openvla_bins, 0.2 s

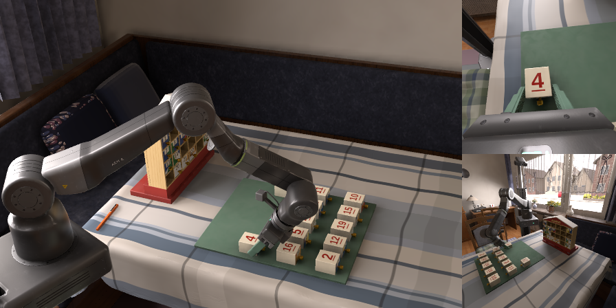R 72 253 1709, -49 60 63, 40 -49 77, 55. Base. Camera 1134, -5 -85 -52

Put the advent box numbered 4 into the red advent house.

129 128 128 128 128 128 117 128 128 128
